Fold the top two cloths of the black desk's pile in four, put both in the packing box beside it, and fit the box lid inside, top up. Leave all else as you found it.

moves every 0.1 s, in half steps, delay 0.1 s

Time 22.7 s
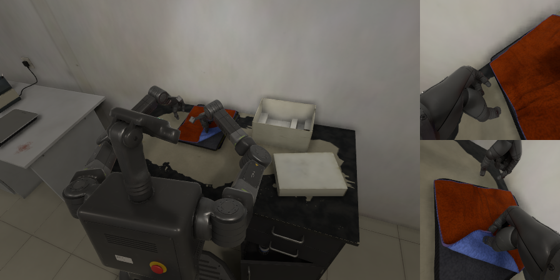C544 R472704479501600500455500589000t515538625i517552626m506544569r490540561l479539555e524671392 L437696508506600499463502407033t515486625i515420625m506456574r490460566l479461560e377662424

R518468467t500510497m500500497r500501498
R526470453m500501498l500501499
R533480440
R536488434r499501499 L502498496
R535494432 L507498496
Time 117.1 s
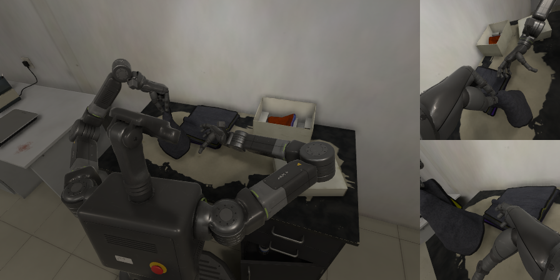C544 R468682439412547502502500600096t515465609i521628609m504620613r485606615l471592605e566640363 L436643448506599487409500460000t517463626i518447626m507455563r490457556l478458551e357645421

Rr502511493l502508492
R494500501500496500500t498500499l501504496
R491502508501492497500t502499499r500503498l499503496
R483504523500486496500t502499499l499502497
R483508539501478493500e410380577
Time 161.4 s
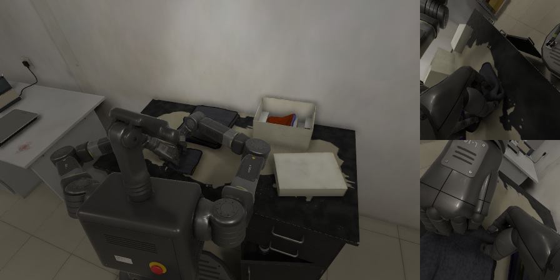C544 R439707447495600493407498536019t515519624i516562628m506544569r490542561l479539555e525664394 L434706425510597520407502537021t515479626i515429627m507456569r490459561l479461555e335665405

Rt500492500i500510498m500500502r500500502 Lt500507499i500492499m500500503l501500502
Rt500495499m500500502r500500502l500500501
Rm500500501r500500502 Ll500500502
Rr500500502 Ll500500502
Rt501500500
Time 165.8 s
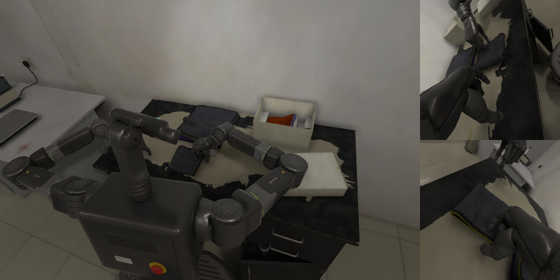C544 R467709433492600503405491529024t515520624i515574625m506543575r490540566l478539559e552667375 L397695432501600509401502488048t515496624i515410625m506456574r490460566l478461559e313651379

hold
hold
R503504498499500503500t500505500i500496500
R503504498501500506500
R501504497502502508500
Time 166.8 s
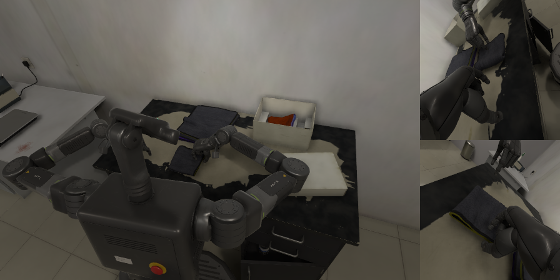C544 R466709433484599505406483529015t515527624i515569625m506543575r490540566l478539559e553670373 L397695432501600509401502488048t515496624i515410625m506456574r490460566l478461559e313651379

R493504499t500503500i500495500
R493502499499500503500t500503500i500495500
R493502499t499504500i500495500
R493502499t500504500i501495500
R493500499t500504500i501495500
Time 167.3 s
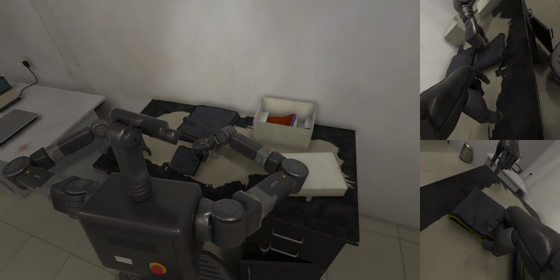C544 R464709433481598506406480529007t515531624i515563625m506543575r490540566l478539559e553671373 L397695432501600509401502488048t515496624i515410625m506456574r490460566l478461559e313651379

Rt500505500i501495500
Rt500505500i500495500
R499500498t500505500i501495500
Rt500506500i501494500
Rt500507499i501493499
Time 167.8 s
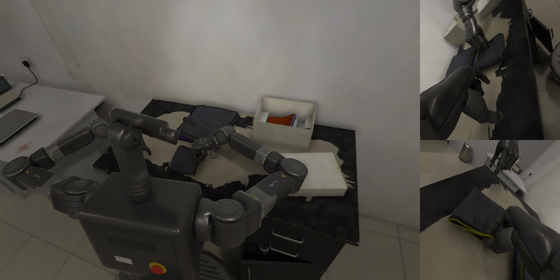C544 R463709434481598506406480529001t515535625i516558626m506543575r490540566l478539559e552671374 L397695432501600509401502488048t515496624i515410625m506456574r490460566l478461559e313651379

Rt500507499i501492498
Rt499508499i500496499
Rt500507498i501492498m500500499r500500499
Rt501511496i502487496m500500497r500500498l501500498
Rt501515494i503482494r500500497
R499498498t501513496i503485495m500500497r500500497l501501497
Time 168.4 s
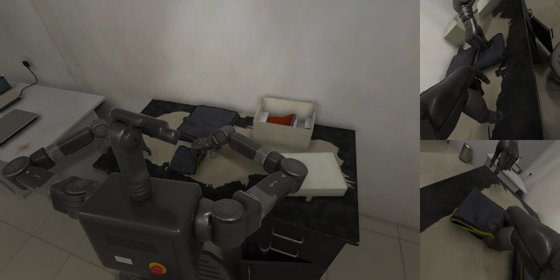C544 R463709434481598506406480529000t515538625i516557627m506543574r490540566l478539559e552671374 L397695432501600509401502488048t515496624i515410625m506456574r490460566l478461559e313651379

R499492498t500512497i502487496m500500497r500500497
R494482501t501511497i502488496m500500497r500500497l501500498
R488472502t500510497i501489497m500500497r500500497l500500498
R481460506m500500497r500500497l500500498
R474456508t501509497i502490497r500501498
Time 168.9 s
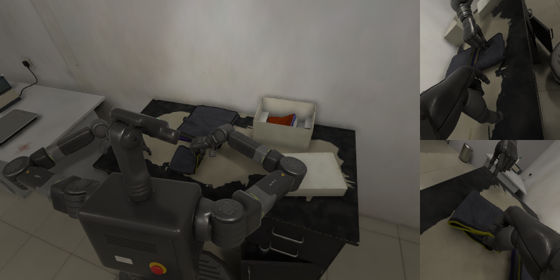C544 R462706434481598506406480529000t515538625i516556627m506543569r490540561l479540555e552669375 L397695432501600509401502488048t515496624i515410625m506456574r490460566l478461559e313651379

R469454511t500509497m500501498l500501499e479474528
R467458512m500501500e477474529
R469462511
R476472507m500500501l500500501
R484480504r500501501
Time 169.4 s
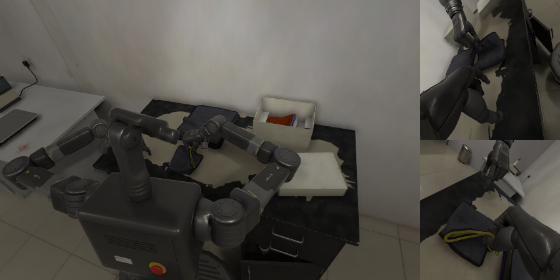C544 R455697437482598506406481529000t516537625i516555627m506544567r490541559l479541553e547664381 L397695432501600509401502488048t515496624i515410625m506456574r490460566l478461559e313651379

hold
hold
hold
Rm500500501
R501498497
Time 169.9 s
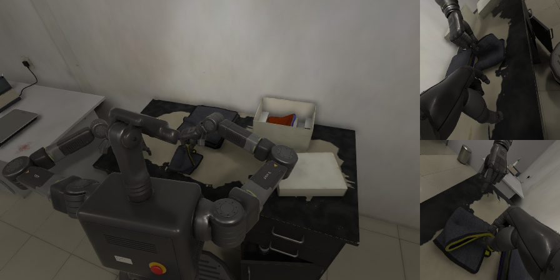C544 R453694438481598506406481529000t516537625i516555627m506544567r490542560l478541555e545663383 L397695432501600509401502488048t515496624i515410625m506456574r490460566l478461559e313651379

Ri501490497
R497492499t500511497i501488496m500500499r499500499 L499498498
R491484500t500512497m500500498l500500499 L496498500
R480472505i502488496m500500497r500500498l500500498 L488498502
R470462508 L484498504
R462456510r500501498 L481496506
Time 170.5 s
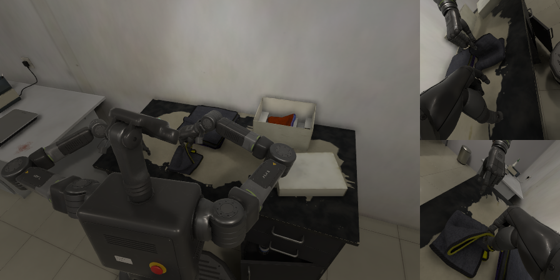C544 R450691438481598506406481529000t515538625i516556627m506544566r490542559l478541553e544662384 L395695433501600509401502488048t515496624i515410625m506456574r490460566l478461559e312651379

R462454510 L482496505
R467454510501500497500 L482494505
R470452508501502497500 L484492504
R472454507500504496500 L482490505
R472454507498504497500l501501500e469460522 L484490504
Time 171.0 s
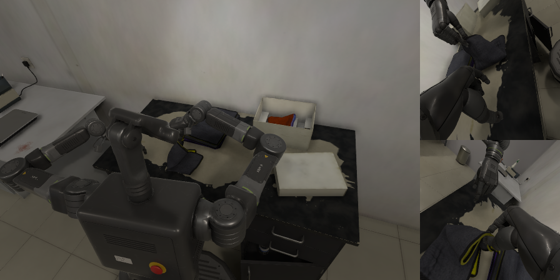C544 R441681441483598506406482530000t515538625i516556627m506544565r490542557l478541553e536656390 L391694435501600509401502488048t515496624i515410625m506456574r490460566l478461559e311650377

R472456507498502497500 L484490504
R472456507500502496500 L484490504
R477464504500502496500 L487492505
R485472502 L492492502
R493484499499502498500
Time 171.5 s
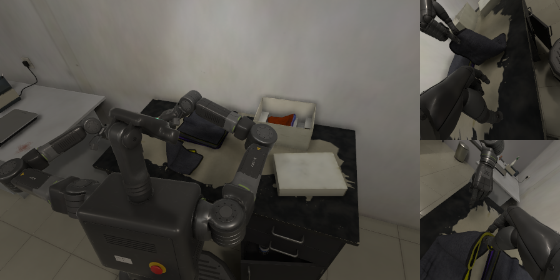C544 R435672443487599505406486532000t515538625i516556627m506544565r490543557l479542552e529647395 L387693436501600509401502488048t515496624i515410625m506456574r490460566l478461559e311649375

L499496498
hold
hold
hold
hold
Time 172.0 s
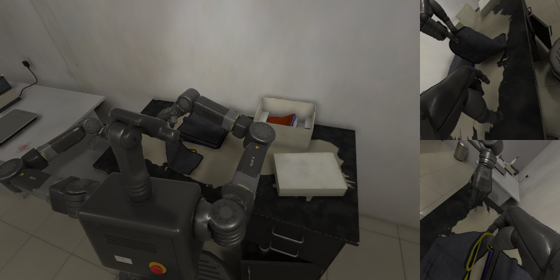C544 R434670443488599505406487533000t515538626i516556627m506544565r490543557l479542552e527645396 L386692436501600509401502488048t515496624i515410625m506456574r490460566l478461559e311649375

hold
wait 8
R498492501
R495486503
R489476504
R484470504
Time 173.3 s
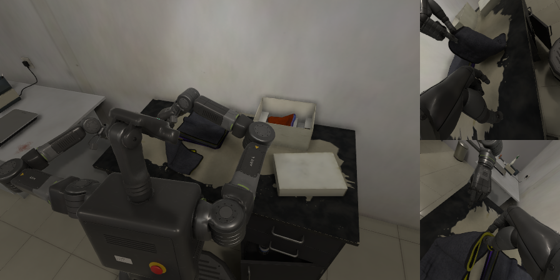C544 R434669444488599505407487533000t515538626i516556627m506544565r490543557l479542552e527645396 L386692436501600509401502488048t515496624i515410625m506456574r490460566l478461559e311649375

R483466507
R486468508
R487474505
R492480502
R496486500
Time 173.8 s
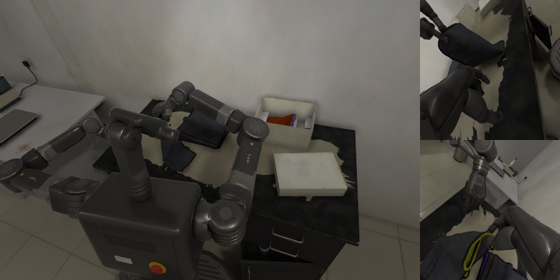C544 R430663446488599505406487533000t515538626i516556627m506544565r490543557l479542552e522641398 L386692436501600509401502488048t515496624i515410625m506456574r490460566l478461559e311649375

hold
hold
hold
hold
hold
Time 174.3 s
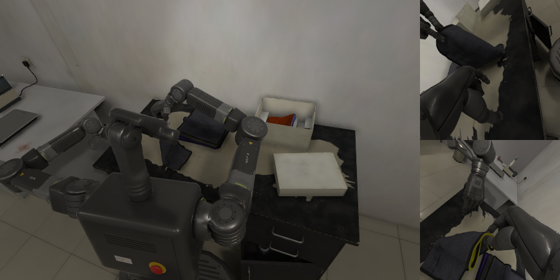C544 R429661446488599505406487533000t515538626i516556627m506544565r490543557l479542552e521640398 L386692436501600509401502488048t515496624i515410625m506456574r490460566l478461559e311649375

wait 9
R502492496
R504486495
R507472496
R507462496
R509452495e498470497
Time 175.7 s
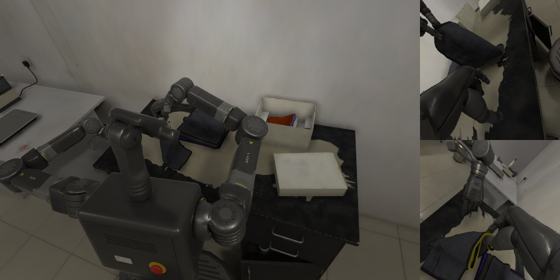C544 R430658446487599505407487533000t515538626i516556627m506544565r490543557l479542552e521639398 L386692436501600509401502488048t515496624i515410625m506456574r490460566l478461559e311649375

R510450494
R514448492
R520452491
R532462487
R540474482499500498500
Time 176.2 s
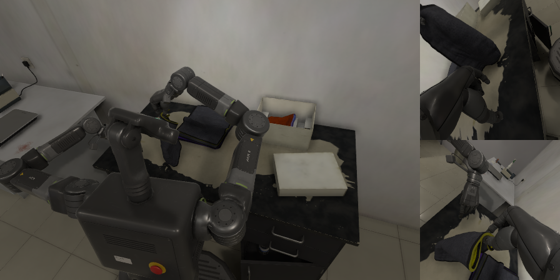C544 R433647445487599505407487533000t515538626i516556627m506544565r490543557l479542552e521633397 L386692436501600509401502488048t515496624i515410625m506456574r490460566l478461559e311648375

R552486477
R559492474498502497500
R563496473e552498475
R565496472498502497500e551496473
R565496472498502497500e548502475
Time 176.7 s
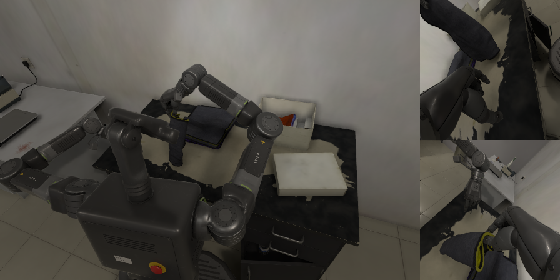C544 R446645440489599504407489534000t515538626i516556627m506544565r490543557l479542552e531632393 L386692437501600509401502488048t515496624i515410625m506456574r490460566l478461559e311648375

R562496472498502497500e545506474
R563498473498502497500
R561494474
R559498474498500497500
R552496477
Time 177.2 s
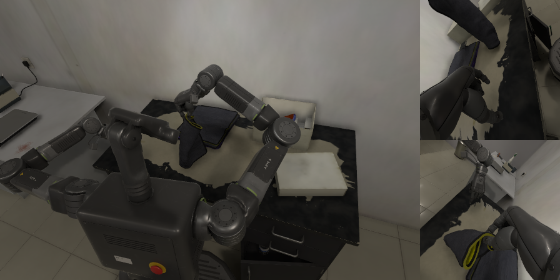C544 R461645434492600503407491536000t515538626i516556627m506544565r490543557l479542552e543633386 L386692436501600509401502488048t515496624i515410625m506456574r490460566l478461559e311648375

R541496483500502496500
R525496488
R514496492
hold
hold
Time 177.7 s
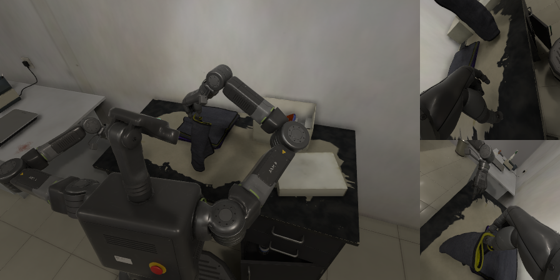C544 R468644431494600503407493536000t515538626i516556627m506544565r490543557l479542552e549634382 L386692436501600509401502488048t515496624i515410625m506456574r490460566l478461559e311648375

hold
hold
R501498497
hold
hold
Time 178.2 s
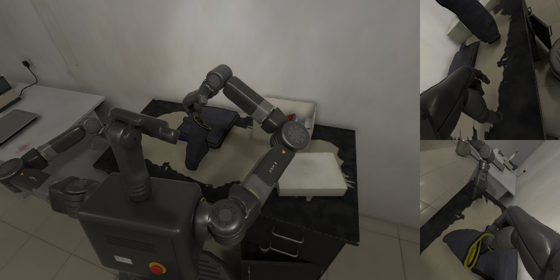C544 R468644431494600503407494536000t515538626i516556627m506544565r490543557l479542552e549634382 L386692436501600509401502488048t515496624i515410625m506456574r490460566l478461559e311648375

hold
hold
hold
hold
hold
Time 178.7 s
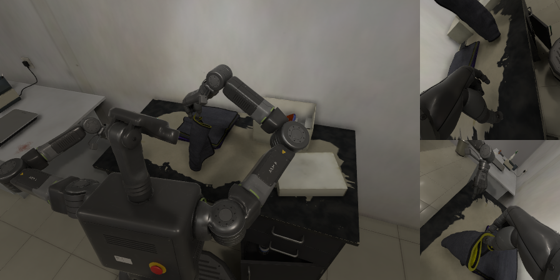C544 R468644431494600503407494536000t515538626i516556627m506544565r490543557l479542552e549634382 L386692436501600509401502488048t515496624i515410625m506456574r490460566l478461559e311648375

hold
hold
hold
hold
hold
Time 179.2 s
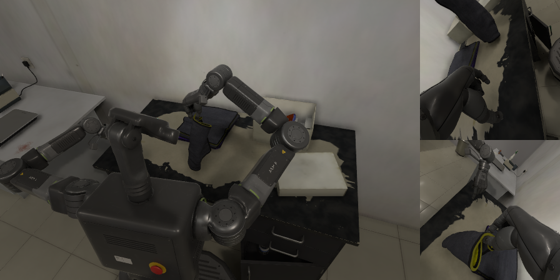C544 R468644431494600503407494536000t515538626i516556627m506544565r490543557l479542552e549634382 L386692436501600509401502488048t515496624i515410625m506456574r490460566l478461559e311648375

hold
hold
hold
hold
R497502499
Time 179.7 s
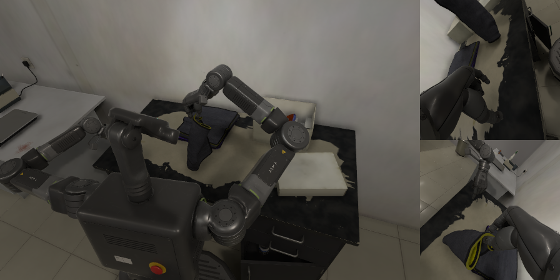C544 R468644431494600503407494536000t515538626i516556627m506544565r490543557l479542552e549634382 L386692436501600509401502488048t515496624i515410625m506456574r490460566l478461559e311648375

R494508501
R484518504
R478526506
R471530510
R465530511
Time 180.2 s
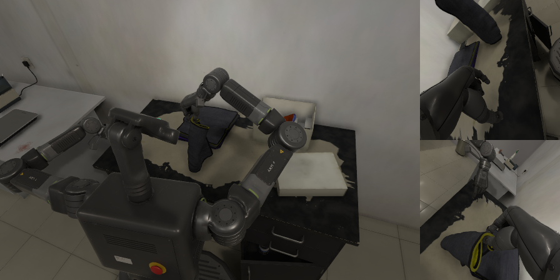C544 R465649432494600503407494536000t515538626i516556627m506544565r490543557l479542552e547636383 L386692436501600509401502488048t515496624i515410625m506456574r490460566l478461559e311648375

R458528515e473508522
R453528515e472502520
R452528516
R452526516501500502500
R452530516
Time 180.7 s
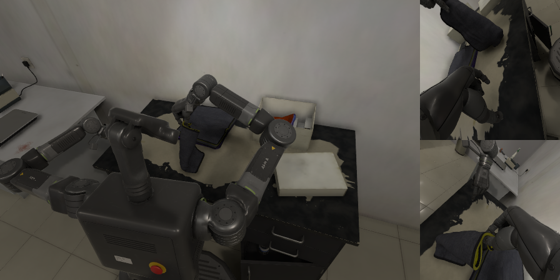C544 R455655436494600503407494536000t515538626i516556627m506544565r490543557l479542552e541637388 L386692437501600509401502488048t515496624i515410625m506456574r490460566l478461559e311648375

R454532517502500503500
R456534516502500503500
R458538515503500505500
R457540513503500505500
R459540512504500507500
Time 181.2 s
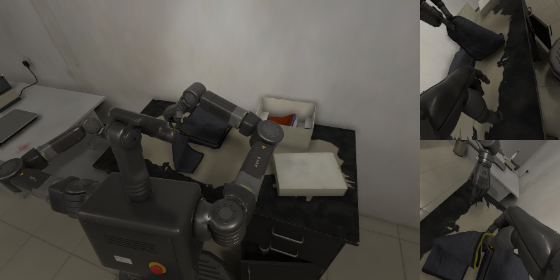C544 R442665441492600504407491536000t515538626i516556627m506544565r490543557l479542552e533642393 L386692436501600509401502488048t515496624i515410625m506456574r490460566l478461559e311648375

R463540512504500507500
R467542512502500508500
R473546509502500508500e485528506
R478548506
R484548504503500505500
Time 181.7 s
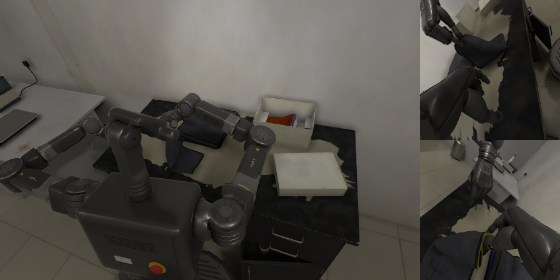C544 R433676444486599505408485536000t515538626i516556627m506544565r490543557l479542552e528649395 L386692436501600509401502488048t515496624i515410625m506456574r490460566l478461559e311648375

R488544502503500505500
R492536502503500505500
R494522501
R497510499
R499502498501500502500
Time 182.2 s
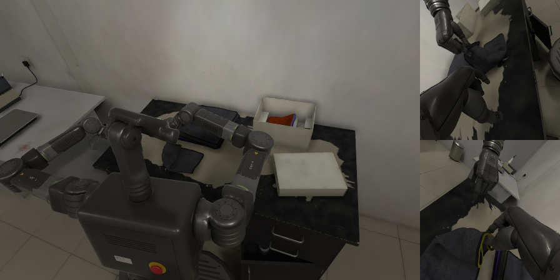C544 R430685445483598507408482535000t515538626i516556627m506544565r490543557l479542552e527655395 L386692436501600509401502488048t515496624i515410625m506456574r490460566l478461559e311648375

hold
hold
hold
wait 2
R497500499 L495496503
R491504500 L484494509
